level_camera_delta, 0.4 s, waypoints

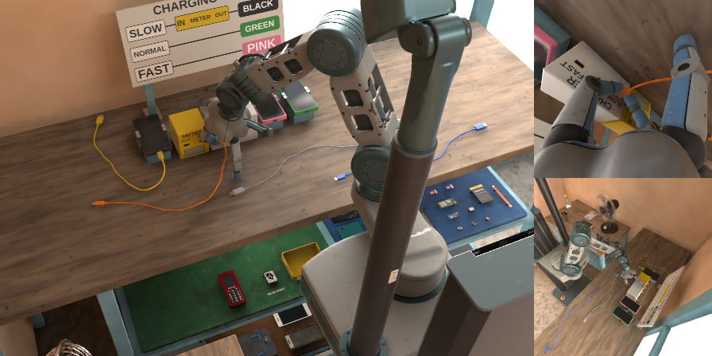R -106 1070 1112, -18 91 37, -91 -2 -41, 9, tips 0 -13 156, 105 0 152, 0 15 157, -101 0 154. Base. Camera 1123, 0 74 68, 100 0 0

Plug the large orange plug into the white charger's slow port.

R498503508501501501491t500522485i494500503m500464474r503500502 B500500500
